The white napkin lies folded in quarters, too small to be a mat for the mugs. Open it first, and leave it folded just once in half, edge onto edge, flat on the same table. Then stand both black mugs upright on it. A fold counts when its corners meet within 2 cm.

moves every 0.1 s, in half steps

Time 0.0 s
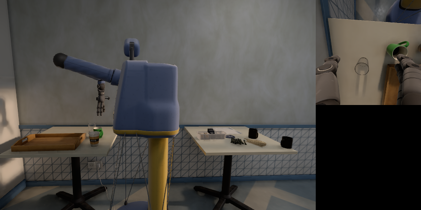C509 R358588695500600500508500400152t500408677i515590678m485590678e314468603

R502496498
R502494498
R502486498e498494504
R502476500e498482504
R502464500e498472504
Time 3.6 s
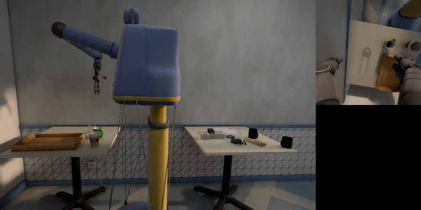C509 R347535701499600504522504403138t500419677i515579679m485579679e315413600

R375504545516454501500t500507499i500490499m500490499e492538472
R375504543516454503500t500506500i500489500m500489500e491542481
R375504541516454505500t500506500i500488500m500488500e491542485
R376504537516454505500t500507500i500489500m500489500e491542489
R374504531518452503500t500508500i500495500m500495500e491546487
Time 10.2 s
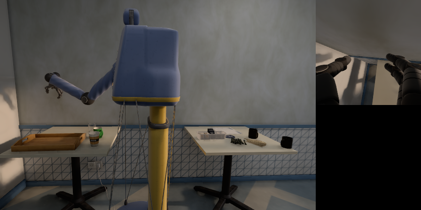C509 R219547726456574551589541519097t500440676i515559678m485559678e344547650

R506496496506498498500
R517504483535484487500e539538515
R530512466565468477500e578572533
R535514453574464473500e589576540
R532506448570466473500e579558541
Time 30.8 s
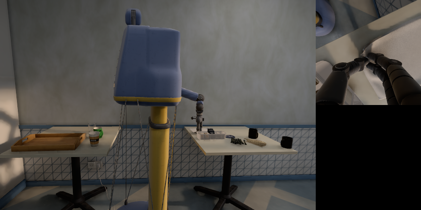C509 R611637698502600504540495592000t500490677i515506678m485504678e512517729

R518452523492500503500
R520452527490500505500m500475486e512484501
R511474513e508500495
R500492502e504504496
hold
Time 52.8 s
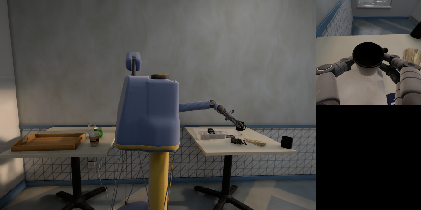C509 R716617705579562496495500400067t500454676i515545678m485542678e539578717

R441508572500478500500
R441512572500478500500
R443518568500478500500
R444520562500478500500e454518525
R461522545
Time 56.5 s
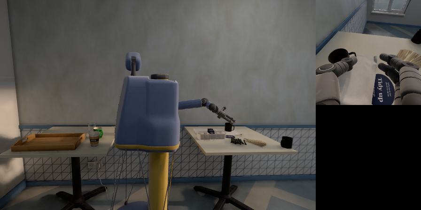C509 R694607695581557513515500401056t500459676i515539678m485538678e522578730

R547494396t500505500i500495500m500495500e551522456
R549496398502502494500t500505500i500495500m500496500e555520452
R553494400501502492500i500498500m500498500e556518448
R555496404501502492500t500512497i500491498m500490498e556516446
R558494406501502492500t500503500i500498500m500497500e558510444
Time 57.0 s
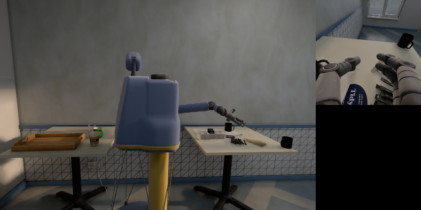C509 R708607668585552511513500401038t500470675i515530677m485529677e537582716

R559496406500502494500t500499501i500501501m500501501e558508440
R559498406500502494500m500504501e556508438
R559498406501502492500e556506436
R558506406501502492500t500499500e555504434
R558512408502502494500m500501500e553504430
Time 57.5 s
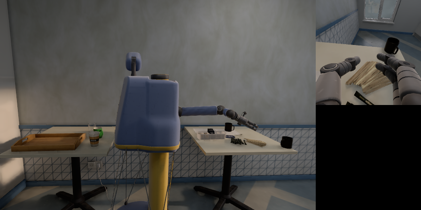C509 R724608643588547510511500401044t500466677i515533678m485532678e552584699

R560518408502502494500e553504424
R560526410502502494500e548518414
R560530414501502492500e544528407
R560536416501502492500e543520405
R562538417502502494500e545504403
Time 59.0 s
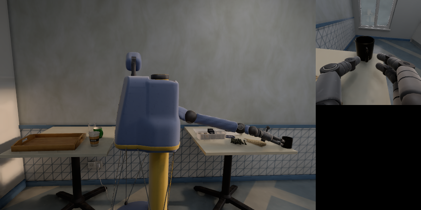C509 R758628605593534514514500401044t500466677i515533678m485533678e576585646

R541516507503490488500e516504391
R531508508t500501500i500498500m500499500e513498407
R518504505t500509498i500493498m500493499e511496427
R508502501t500504500i500496500m500497500e506494447
Rt500508498i500493499m500494499
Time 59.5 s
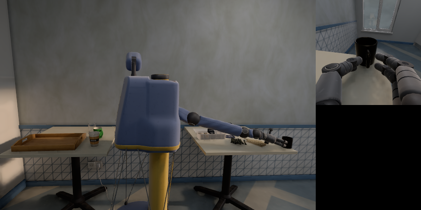C509 R765630607594531516517500401034t500472676i515528678m485529678e578586628

Rt500517494i500486496m500486496
Rt500504499i500497499m500496499
Rt500509498i500493498m500492498
Rt500497504i500501503m500501503
Rm500500502
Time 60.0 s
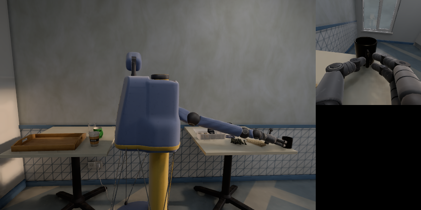C509 R765630607594531516517500401017t500481675i515520677m485520677e578586627

R496496498t500499503i500500502m500500502
Rt500503501i500496500m500496500
Rt500504500i500495500
Rt500505500i500495500m500495500
Rt500505500i500495500m500496500
Rt500499500i500495500m500496500
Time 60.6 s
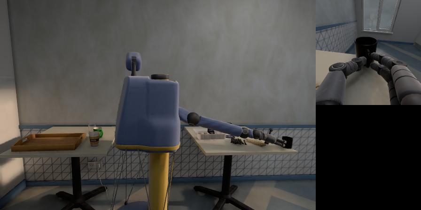C509 R765630607594531517517500402008t500485677i515515678m485516678e578586627

Rt500498500i500495500m500495500
Ri500495500m500501500
Ri500495500
Rt500508497i500495498m500495498
Rt500520491i500487493m500485494
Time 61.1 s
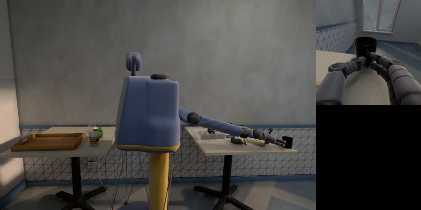C509 R765630607594531517517500402007t500483677i515510678m485515678e578586627

Rt500529485i500480489m500476490
Rt500529484i500478488m500477489
hold
Rt500526485i500479489
R494490500t500526486
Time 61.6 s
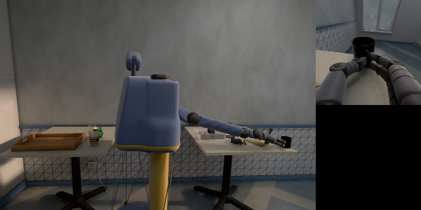C509 R765630607594531516517500401000t500488675i515508677m485512677e578586627

R490482501m500476489
R480470505
R467456512
R465458517
R481476509
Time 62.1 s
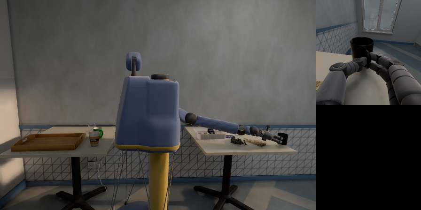C509 R759623610594531517517500402000t500488675i515508677m485512677e575590642

R496490498
hold
hold
hold
hold
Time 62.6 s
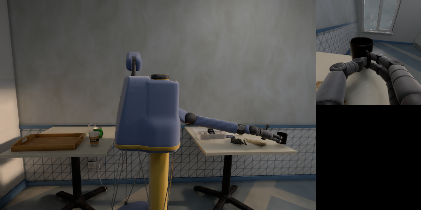C509 R759623610594531517517500402000t500488675i515508677m485512677e575590643

R498496500
R498496500502500498500
hold
hold
R472478528500502498500t500524487m500475488
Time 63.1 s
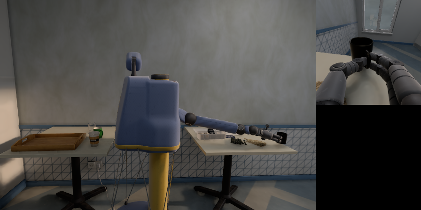C509 R759623610594531517517501402000t500488675i515508677m485512677e575590643

R448462556500506498500
R435458575500508498500e448528620
R437460567500510500500e447524604
R437466567502508500500t500524487i500483491
R437470569502508498500t500517491i500484492m500485493
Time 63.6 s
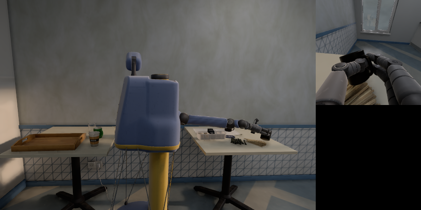C509 R744614627595530511511500401000t500496671i515501674m485504674e562596672

R435478571500510500500t500518490
R433482573500510500500
R433486571500510500500t500498502i500501501m500501501e436512583
R433488571500508500500t500508497i500492497m500492497
R433488573502508500500t500518489i500484491m500484492
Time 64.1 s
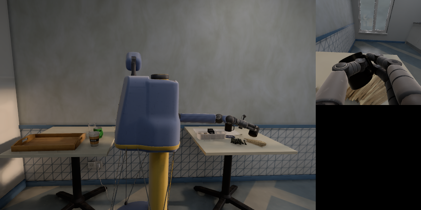C509 R727610647595530504504500400000t500495672i515502675m485505675e545598697

R433488573502510500500
R433490573500510500500t500520488i500482490m500482491e429496573
R433490573500510500500t500519489i500483491e429494569
R433492573500510500500e429488567
R433492573500508500500e429466575
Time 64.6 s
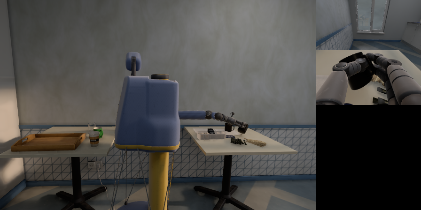C509 R710608667595530496496500400000t500496672i515501675m485504675e527596717

R433498573502508500500e431452577
R435502575502508500500
R437512573500508500500
R439522568500506500500
R441532566500506500500
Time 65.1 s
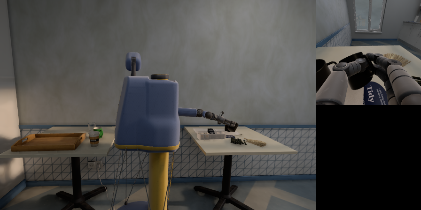C509 R693612687595530490490500401000t500496672i515501675m485504675e508587734

R442542562502506500500e441468540
R449558550e452476529
R460566537500504500500e465498515
R477556516
R492546507i500482491
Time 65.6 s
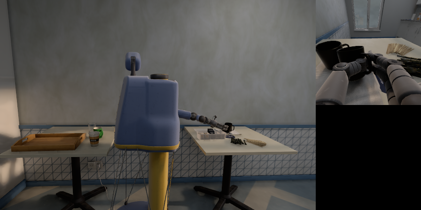C509 R682627699594530486486500401000t500497672i515501675m485504675e496584741

R502520500
R500512498
R498504498t500519489
hold
hold
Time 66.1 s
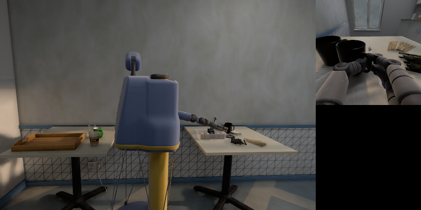C509 R682630699595530487486500401000t500497672i515501676m485504675e496585740

Rm500482491
R498498498
R492498495500502502500
R487500493502506504500i500482490
R483502491502508506500
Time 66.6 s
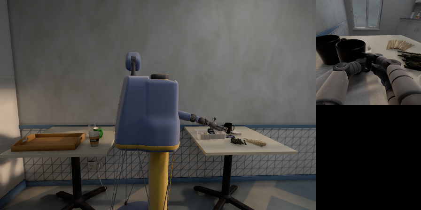C509 R681631698594531485483501401000t500497672i515501676m485504676e496584741

R481504491501510508500
R479502489501510510500
R479500489501512510500
R479500489501512508500
R479498493501510508500
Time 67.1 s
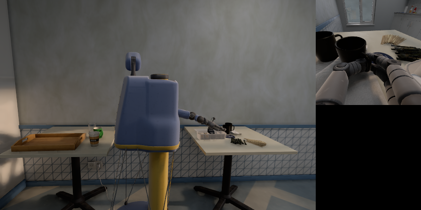C509 R675632696589538476474501403000t500497672i515501676m485504676e494580744

R488498495
hold
hold
hold
R496498496500502502500t500506497i500496497m500493497
R492498497500504502500t500493504i500507502m500504502
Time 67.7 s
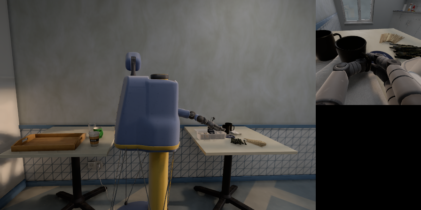C509 R674632696588540474472500404000t500497672i515502676m485504676e493578744

R492498497502504502500t500484504i500515502m500513502
R492498497502504504500t500480503i500519502m500517501
R492496499t500481503
R492496501500502502500t500486502i500509501
R492496499500504502500t500490502
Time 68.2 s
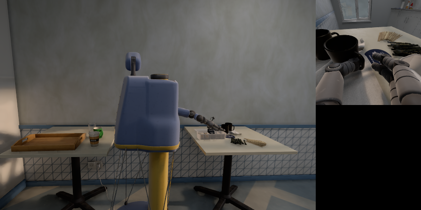C509 R672632695587542472469500405022t500477676i515521678m485521678e492577745

R492496499
R494496498500502502500i500501500
R494496498500502502500t500498501
R494496496500504500500t500500501
R492494499t500501500
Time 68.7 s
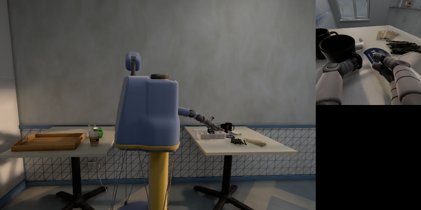C509 R670632695585543470466500406029t500471677i515522678m485522678e492576746

R486494507t500502500
R483490513t500503499
R485472511502500502500t500503500
R490450507t500503500e492486507
R500426502505498512500e508480503
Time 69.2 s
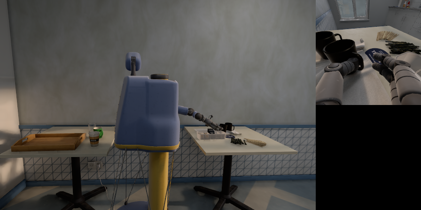C509 R668627698585544469466500406025t500475677i515522678m485522678e489572748

R508412495508494524500t500502499e536470497
R510422495508494522500
R502462496
hold
R498496500
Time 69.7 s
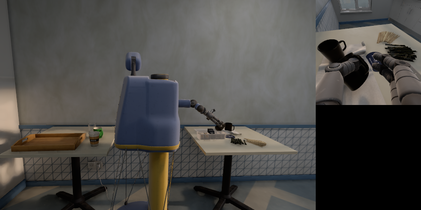C509 R668615698579555474469500405023t500477676i515522678m485522678e494567747

hold
Rt500499500
hold
R498494498
R498492498500498500500
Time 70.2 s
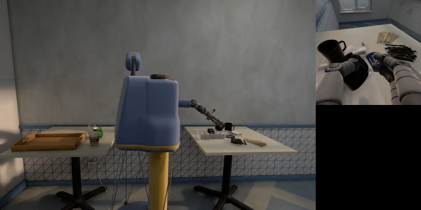C509 R669615698579555474469500405024t500476676i515522678m485522678e494567747

R501482490494496496500
R505472482485492489500t500500501
R508470477481488485500
R514472475481488485500
R520474475481488485500
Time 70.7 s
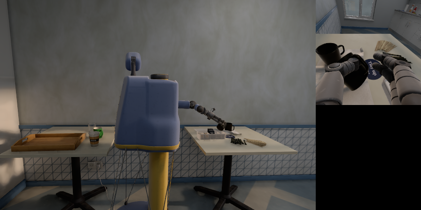C509 R671609694585545474476489404024t500476677i515522678m485522678e493570747

R524480474481488485500
R532484470485490487500
R544488465489492491500t500501499
R554490466496494494500
R556492468498494496500e554530468
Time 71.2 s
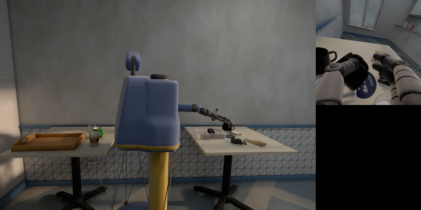C509 R682606686591534476483479404024t500476677i515522678m485522678e500577742

R558492470498494496500e554534464
R560492474
R561492478500496498500
R561492484500494498500
R561496488500494498500
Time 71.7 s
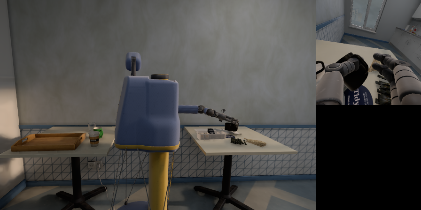C509 R699605680592532479486477404024t500476677i515522678m485522678e515583732

R564492495498494496500
R564494501500494498500
R565496505500494498500e555508458
R563498506e555508456
R563498508502496500500e555504456
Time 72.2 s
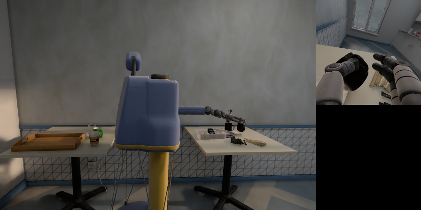C509 R717605680594530482490476404024t500476677i515522678m485522678e529585722

R563496510502494500500
R563500510502494498500
R561500512502494498500
R561502512
R558504520
